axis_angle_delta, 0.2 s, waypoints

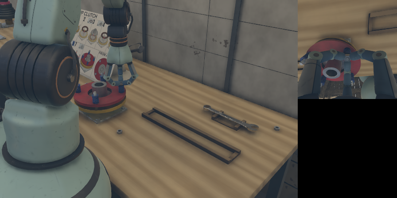R 341 218 108, 0 0 -100, -61 -79 0, 12, tips 0 -15 132, 13 7 131, -12 7 132. Base. Camera -217 -504 544, 61 63 -48, 72 -70 0

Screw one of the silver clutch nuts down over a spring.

position: 0.0 0.1 0.0; rotation: -0.01 0.03 -1.00 2.7; gripper: 2.2; thumb: 0.0 -0.4 0.0; index: 0.3 0.2 0.0; middle: -0.4 0.2 0.0
base: 0.0 0.0 0.0
